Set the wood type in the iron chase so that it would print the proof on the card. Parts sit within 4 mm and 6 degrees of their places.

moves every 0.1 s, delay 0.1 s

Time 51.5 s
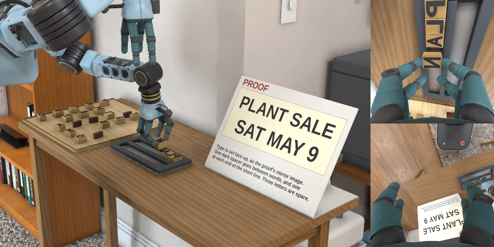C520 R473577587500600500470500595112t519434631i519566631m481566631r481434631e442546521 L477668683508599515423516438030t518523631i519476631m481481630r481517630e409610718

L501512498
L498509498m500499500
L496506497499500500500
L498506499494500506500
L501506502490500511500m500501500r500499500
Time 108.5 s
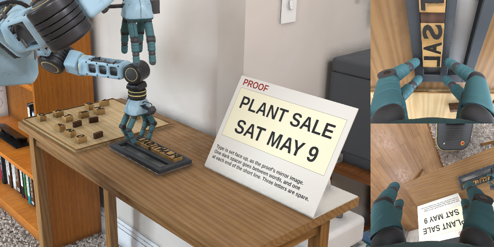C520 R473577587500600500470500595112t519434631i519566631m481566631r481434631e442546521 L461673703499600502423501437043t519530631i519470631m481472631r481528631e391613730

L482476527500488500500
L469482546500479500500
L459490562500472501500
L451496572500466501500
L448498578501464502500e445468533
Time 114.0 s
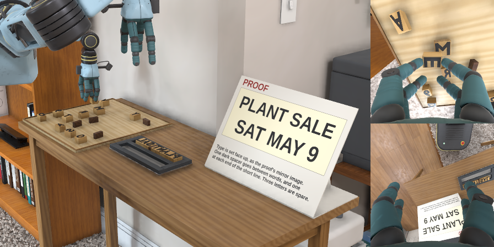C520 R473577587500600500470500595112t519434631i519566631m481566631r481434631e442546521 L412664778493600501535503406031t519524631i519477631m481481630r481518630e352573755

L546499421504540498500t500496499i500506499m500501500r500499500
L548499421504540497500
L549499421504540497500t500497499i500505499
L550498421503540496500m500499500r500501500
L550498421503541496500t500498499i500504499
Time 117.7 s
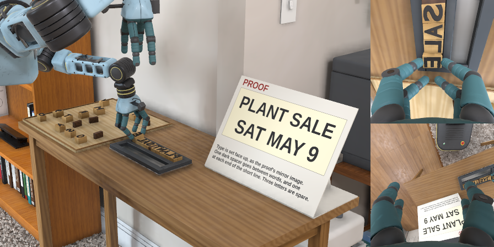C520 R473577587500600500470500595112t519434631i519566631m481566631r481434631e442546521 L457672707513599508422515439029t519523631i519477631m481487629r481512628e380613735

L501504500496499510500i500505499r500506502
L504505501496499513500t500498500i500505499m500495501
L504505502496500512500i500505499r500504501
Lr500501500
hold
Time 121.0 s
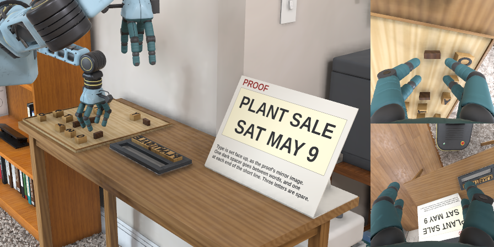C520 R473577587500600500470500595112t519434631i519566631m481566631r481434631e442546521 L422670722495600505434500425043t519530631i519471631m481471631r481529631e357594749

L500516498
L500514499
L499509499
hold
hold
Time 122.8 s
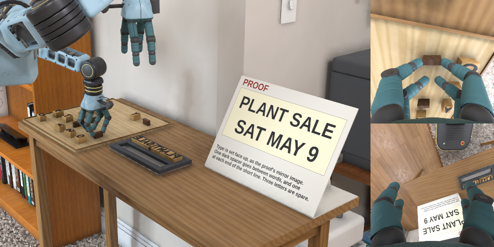C520 R473577587500600500470500595112t519434631i519566631m481566631r481434631e442546521 L422675722495600505434500425029t519522631i519476631m481488628r481512628e358598747

L499496500t500496500i500507499m500495502r500505502
L500490500t500497500i500506499m500494502r500506502
L502480497i500505499m500495502r500506502
L507469492t500498499i500504499m500496501
L517467480501502499500m500497501r500503501
L530475466502503498500i500503499m500497500r500502500
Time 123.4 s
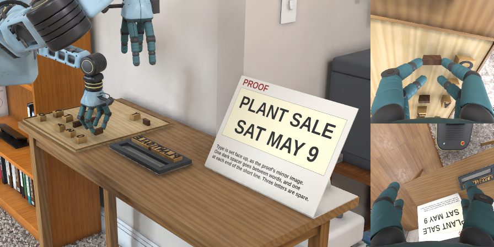C520 R473577587500600500470500595112t519434631i519566631m481566631r481434631e442546521 L423669721495600505434500425030t519523631i519476631m481481630r481519631e359597748

L543486451502504498500r500502500
L552494441503504497500t500497500i500505499m500501500r500500499
L557497435503505497500t500495499i500508498m500504499r500496499
L560498433504505496500t500494498i500511497m500506498r500494498
L560498432504505496500t500494499i500510498m500504499
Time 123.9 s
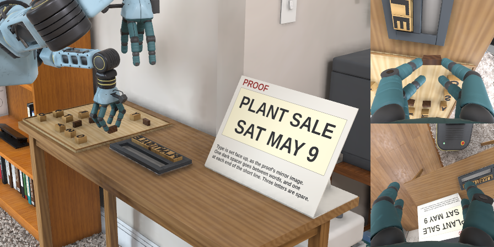C520 R473577587500600500470500595112t519434631i519566631m481566631r481434631e442546522 L441664702498600508430504429030t519522631i519476631m481481630r481518630e379614734

L560498431503505495500t500496499i500508498m500501500r500499500
L560499431503506495500i500507499m500499501r500502501e565505444
L559501432503506495500t500497499i500505499m500497501r500503501e562497442
L557504435503506495500m500497501r500504501e556491442
L552508441502505495500t500498500i500504499m500497501e547487443
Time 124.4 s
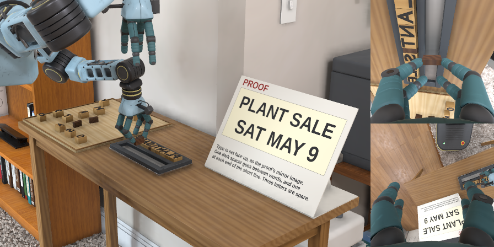C520 R473577587500600500470500595112t519434631i519566631m481566631r481434631e442546521 L465665676503599513425511434030t519522631i519476631m481482630r481517630e405617712

L541509452501504496500m500497501r500503501
L528509467501503496500m500498500
L516506482
hold
L502502498i500503499m500499500
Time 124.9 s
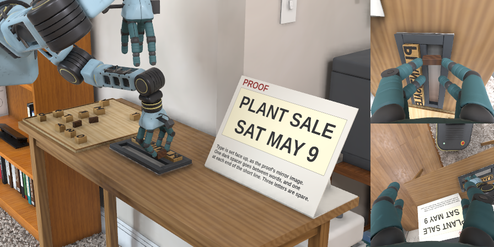C520 R473577587500600500470500595112t519434631i519566631m481566631r481434631e442546521 L479667660507599516423515438031t519523631i519476631m481479631r481520631e414613699

Lr500501500
hold
hold
Li500504499m500501500r500499500
L499502500i500505499
L500507499
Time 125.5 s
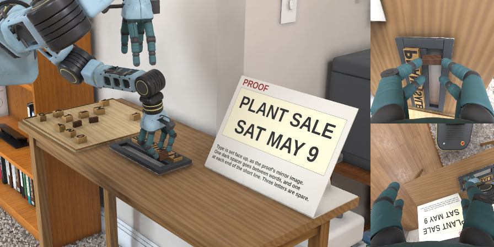C520 R473577587500600500470500595112t519434631i519566631m481566631r481434631e442546521 L480668660508598515423516438031t519523631i519476631m481479631r481521631e415613698

L501511498
L501513498
L499511498499500500500i500504499m500499500
L496507497r500501500
L496505498497500502500i500503499
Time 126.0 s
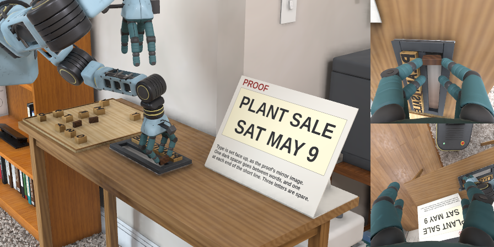C520 R473577587500600500470500595112t519434631i519566631m481566631r481434631e442546521 L480672659508599515423516438031t519523631i519476631m481479631r481520631e414613696

L499504500494500507500t500498499
L502504502493500509500
L503503501i500505499m500501500r500499500
L503501499t500497499i500509498m500503499r500497499
L501500499t500495499i500511498m500506499r500494499
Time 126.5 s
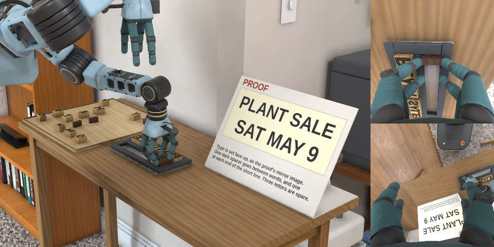C520 R473577587500600500470500595112t519434631i519566631m481566631r481434631e442546521 L480674659500600509422506437031t519522631i519475631m481479631r481521631e416612695

hold
Li500509498
Li500507498m500500499r500500499
Lt500497499i500506498m500498500r500502500
Li500505499m500496501r500504501
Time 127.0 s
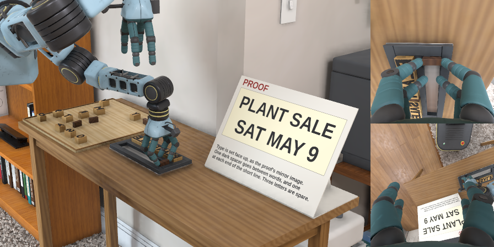C520 R473577587500600500470500595112t519434631i519566631m481566631r481434631e442546521 L481674658500600508422505437030t519522631i519476631m481484630r481515630e416612694

Lt500499500i500503500m500499501r500501501
L499500501499500499500t500499500i500501500m500502500r500498500
L499500501498500498500t500502500i500498500m500500499r500500499
L499500501497500498500t500504500i500496500m500497500r500503500
L499499501497500498500t500506500i500495500m500492501r500509501
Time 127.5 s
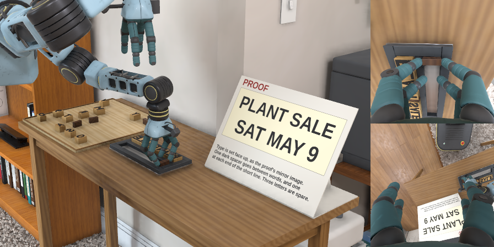C520 R473577587500600500470500595112t519434631i519566631m481566631r481434631e442546521 L481674658501600507422505437033t519524631i519474632m481483630r481517630e416612695

L499497501t500503500i500498500m500492501r500509501
L498493501m500493501r500507501
L497486502500499500500i500501500
L491480506500496500500r500503500
L481476514500491500500
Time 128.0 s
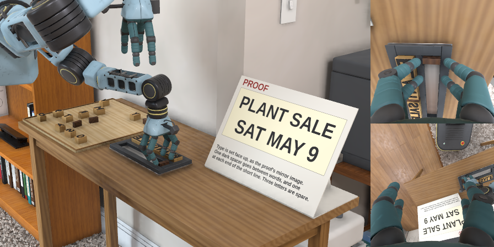C520 R473577587500600500470500595112t519434631i519566631m481566631r481434631e442546521 L481673658502600505422505437040t519528631i519472632m481474631r481526631e415613696

L466479525500483501500
L449487537500474501500
L436493546500467502500e447523542
L428498552500462502500e437521544
L425499554500461503500
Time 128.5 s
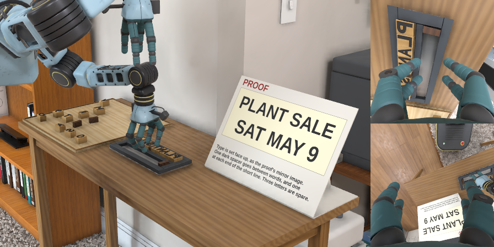C520 R473577587500600500470500595112t519434631i519566631m481566631r481434631e442546521 L468666667501600505439504421039t519528631i519472632m481473631r481528631e404619707

L424500555500460503500
L424500555500460503500
L424500555500460503500
L425500555500460503500
L426500555499460503500
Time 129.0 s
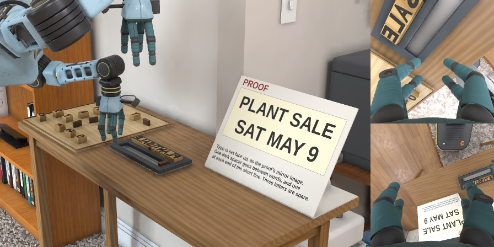C520 R473577587500600500470500595112t519434631i519566631m481566631r481434631e442546521 L439665688497600502487502401039t519528631i519472632m481473631r481528631e374622722

L427501555499460502500
L428503555500460502500e415454520
L431506553500462502500
L437509548500465502500
L449511539500472501500
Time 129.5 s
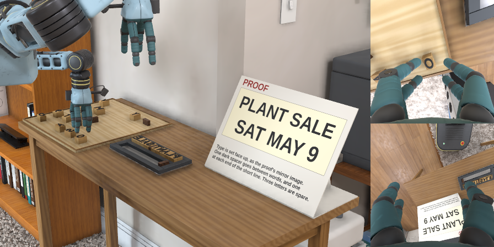C520 R473577587500600500470500595112t519434631i519566631m481566631r481434631e442546521 L411666708495600497540499408039t519528631i519472632m481473631r481528631e341609731

L464509528501480501500
L478507518
L488504509501494501500
hold
hold
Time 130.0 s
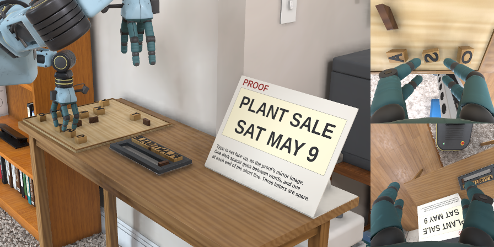C520 R473577587500600500470500595112t519434631i519566631m481566631r481434631e442546521 L398670719495600495563499422039t519528631i519472632m481473631r481528631e325600727

hold
hold
hold
L501506500t500502500i500498499m500497500r500502500
L502512499
L502515499i500498500
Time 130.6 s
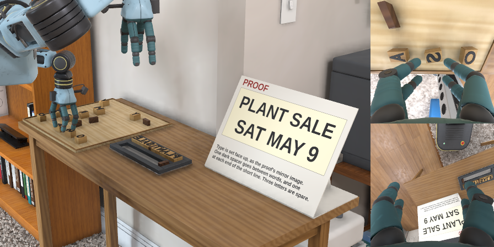C520 R473577587500600500470500595112t519434631i519566631m481566631r481434631e442546522 L397670719495600495563500423040t519528631i519472631m481472631r481528631e325600727

L501513499i500499500
hold
L499504500
hold
hold
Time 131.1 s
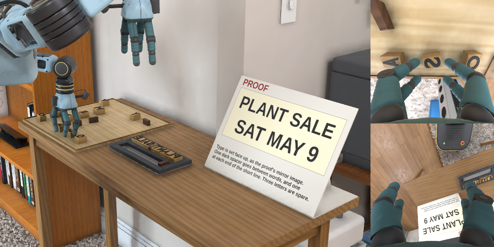C520 R473577587500600500470500595112t519434631i519566631m481566631r481434631e442546522 L398674719495600495563500423043t519529631i519470631m481470631r481529631e327602727

hold
Lt500495500i500505500m500505500r500496500
hold
Lt500495500i500505500r500496500
Lt500496500i500505500m500505500r500496500
Lt500499500i500501500m500501500r500498500
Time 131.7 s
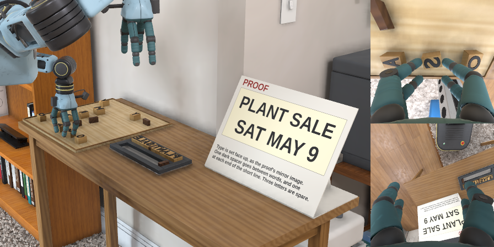C520 R473577587500600500470500595112t519434631i519566631m481566631r481434631e442546522 L398675719495600495563500423033t519524631i519475631m481475631r481526631e327601727

Lt500497499i500505499m500504499r500496499
Lt500494498i500510497m500509498r500491498
Lt500491498i500514496m500512497r500488497
hold
Lt500490498i500514496m500507498r500493498
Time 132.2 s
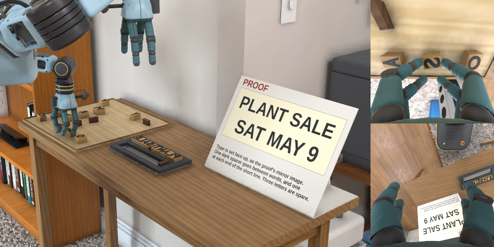C520 R473577587500600500470500595112t519434631i519566631m481566631r481434631e442546522 L398675719495600495563500423030t519522631i519477631m481485629r481516629e327601727

L499499499t500492498i500512497m500502500r500498500
L499493499t500494499i500510498m500497501r500503501
L500486499500501500500t500496499i500507499m500494502r500506502
L505475496501504500500t500497499i500506499m500493502r500507502e504495509
L513468490501509500500i500505499e513498516
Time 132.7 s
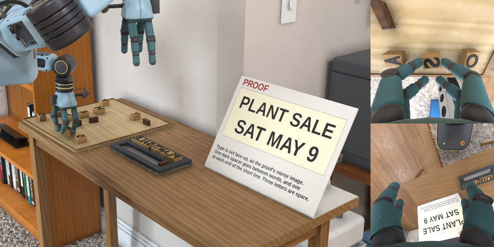C520 R473577587500600500470500595112t519434631i519566631m481566631r481434631e442546522 L398672719495600495563500422030t519522631i519476631m481485629r481516629e326601727

L528472478501518501500t500498500i500504499m500496501r500505501e534510522
L542482467502528502500e556525521
L554491459502537502500t500496499i500507498m500499500r500501500e575539512
L563496454503542502500m500501500r500498500e586545499
L568497450503545501500r500498500
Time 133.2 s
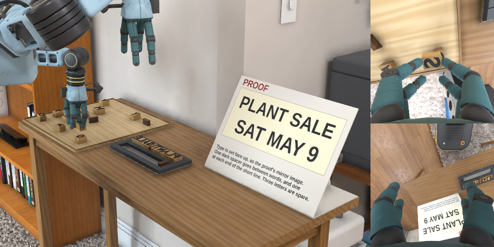C520 R473577587500600500470500595112t519434631i519566631m481566631r481434631e442546522 L411664709492600500537503407030t519523631i519476631m481481630r481521630e340606733

L571498448504546501500
L572497447504547500500
L573498447504547499500
L574498447503547499500i500506499
L574498447503547498500
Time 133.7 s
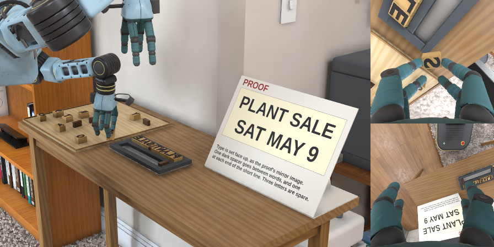C520 R473577587500600500470500595112t519434631i519566631m481566631r481434631e442546522 L442664688493599511471509405030t519523631i519476631m481482630r481519630e382621723

L575499446503547497500m500499500r500501500
L574501447503547497500i500506499
L569504450503544496500t500497500
L561507456502539496500
L545507467501529497500
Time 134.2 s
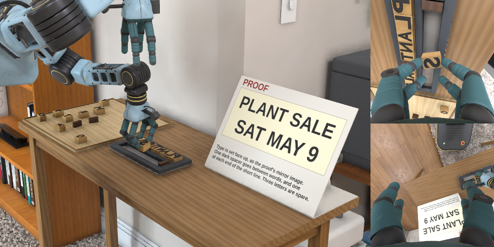C520 R473577587500600500470500595112t519434631i519566631m481566631r481434631e442546521 L467665671502599517426513434031t519523631i519476631m481481630r481520630e404617711

L530506479500519497500
L515503489i500505499m500499500r500501500
Lt500497499i500504499r500502500
L501500498499502499500t500498499i500503499m500498500
hold
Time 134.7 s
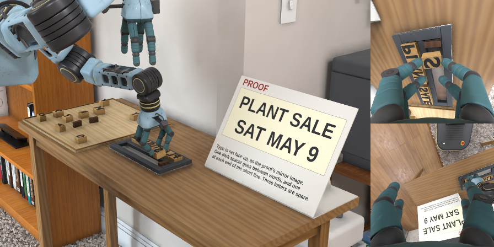C520 R473577587500600500470500595112t519434631i519566631m481566631r481434631e442546521 L478667663508598516414515452031t519523631i519476631m481480630r481521630e414613703

Lt500497499i500505499m500499500
Lt500494499i500509498m500504499r500495499
L499501501t500492498i500512497m500508498r500492498
L499506500500498499500i500512497
L500511499500496499500t500494498i500511497m500504499r500496499
L500513499t500495499i500509498m500499501r500501501
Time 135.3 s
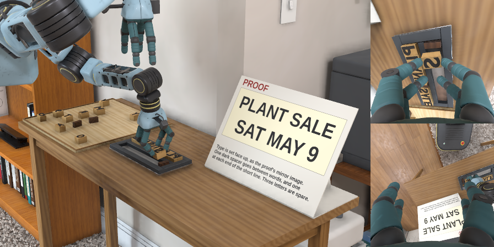C520 R473577587500600500470500595112t519434631i519566631m481566631r481434631e442546521 L478668663509598516414515451030t519522631i519476631m481486629r481515629e413613702

L500512499t500497499i500507498m500496501r500504501
L498508498i500506499m500495502r500505502
L496505497499500501500t500498500i500505499r500505501
L497505499496500505500i500504499m500497501
L500506501493500508500m500498500
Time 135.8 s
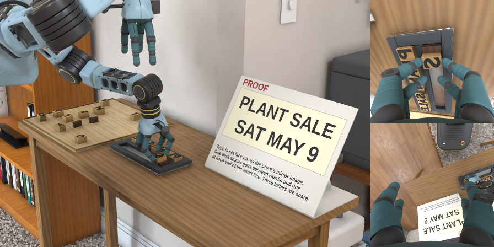C520 R473577587500600500470500595112t519434631i519566631m481566631r481434631e442546521 L478672662508598516415515449031t519523631i519476631m481482631r481519630e413614701

L503506501493500508500
L504504499i500504499m500498500r500501500
L503501498r500501500
Lm500499500
Li500505499m500501500
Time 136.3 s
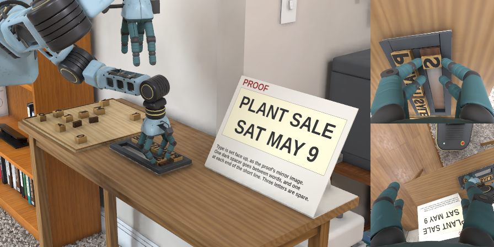C520 R473577587500600500470500595112t519434631i519566631m481566631r481434631e442546521 L479674662500600510414505448031t519523632i519475631m481479631r481521630e415613699

Lt500497499i500506499r500499500
Lm500502500r500498500
hold
Li500504499r500499500
L499500500499500499500t500499500i500501500m500499500r500501500
Lt500501500i500499500m500498500r500502500
L499500501498500498500t500503500i500497500m500496500r500505500
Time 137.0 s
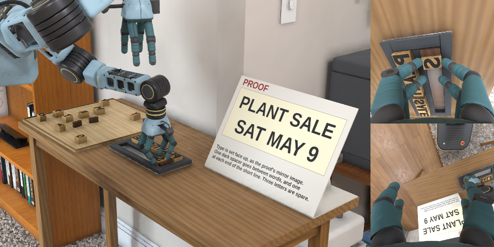C520 R473577587500600500470500595112t519434631i519566631m481566631r481434631e442546521 L479674662500600509414505448031t519523631i519476631m481481630r481520630e415613699

L499500501497500498500t500505500i500496500m500495500r500505500
L499499501i500496500e500499506
L499496501i500499500m500497500
L498489501t500502500
L496483503500498500500t500501500
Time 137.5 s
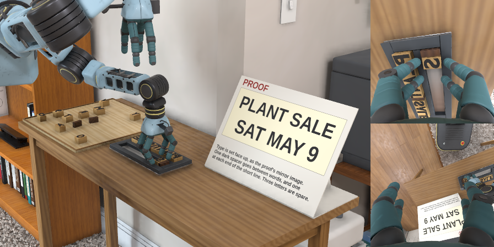C520 R473577587500600500470500595112t519434631i519566631m481566631r481434631e442546521 L479674662502600507415505448040t519528631i519472631m481476631r481525630e414613701

L487478510500494500500m500498500r500501500
L475477519500488501500t500499500
L458482532500479501500r500502501
L443489544500471501500
L432496552500465502500
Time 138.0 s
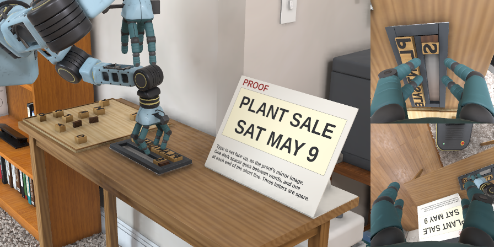C520 R473577587500600500470500595112t519434631i519566631m481566631r481434631e442546521 L471666668501600506423505437040t519528631i519472631m481473631r481527631e406616711

L427499556500463502500
L425500557500462502500m500499501e428506543
L425500557500461502500e425498542
L426500556500461503500
L426500556499461503500
